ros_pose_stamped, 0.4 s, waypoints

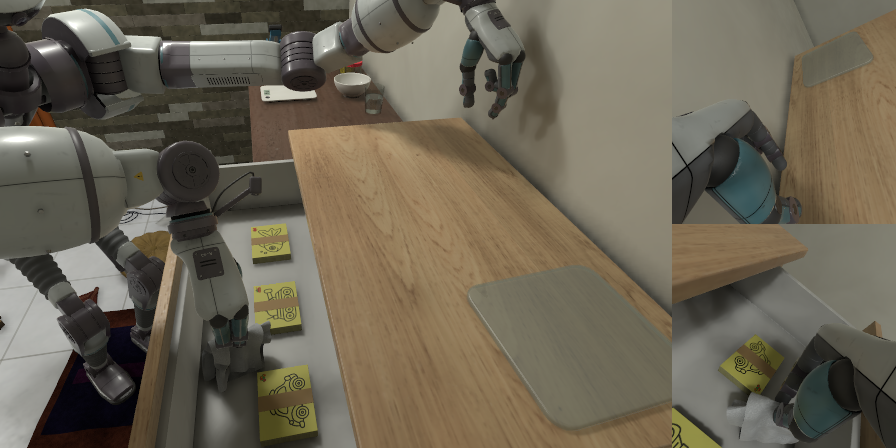R 788 -77 860, -2 1 -100, 81 -58 -2, 0, tips 20 48 152, 25 67 154, 9 56 78. L 938 480 1079, 1 0 -100, -93 35 0, 22, tips 21 -28 153, 22 -88 155, 9 -54 93. Camera 1126 -306 1377, -44 65 -62, 83 56 1
right_pose: {position: {x: 0.7880, y: -0.0766, z: 0.8603}, orientation: {x: -0.889, y: -0.458, z: 0.005, w: 0.010}}
right_gripper: {position: 0.0000}
right_thumb: {thumb_x: 0.0204, thumb_y: 0.0483, thumb_z: 0.1521}
right_index: {index_x: 0.0252, index_y: 0.0667, index_z: 0.1539}
right_middle: {middle_x: 0.0090, middle_y: 0.0557, middle_z: 0.0784}
left_pose: {position: {x: 0.9379, y: 0.4800, z: 1.0794}, orientation: {x: -0.568, y: 0.823, z: -0.001, w: 0.003}}
left_gripper: {position: 0.0223}
left_thumb: {thumb_x: 0.0211, thumb_y: -0.0283, thumb_z: 0.1532}
left_index: {index_x: 0.0221, index_y: -0.0880, index_z: 0.1550}
left_middle: {middle_x: 0.0090, middle_y: -0.0540, middle_z: 0.0932}

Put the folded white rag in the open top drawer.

right_pose: {position: {x: 0.7642, y: -0.0551, z: 0.8393}, orientation: {x: -0.898, y: -0.435, z: -0.025, w: -0.061}}
right_thumb: {thumb_x: 0.0255, thumb_y: 0.0812, thumb_z: 0.1371}
right_index: {index_x: 0.0310, index_y: 0.0352, index_z: 0.1377}
right_middle: {middle_x: 0.0090, middle_y: 0.0558, middle_z: 0.0783}
left_pose: {position: {x: 0.9379, y: 0.4803, z: 1.0793}, orientation: {x: -0.568, y: 0.823, z: -0.001, w: 0.003}}
left_thumb: {thumb_x: 0.0213, thumb_y: -0.0283, thumb_z: 0.1532}
left_index: {index_x: 0.0219, index_y: -0.0881, index_z: 0.1550}
left_middle: {middle_x: 0.0089, middle_y: -0.0539, middle_z: 0.0932}
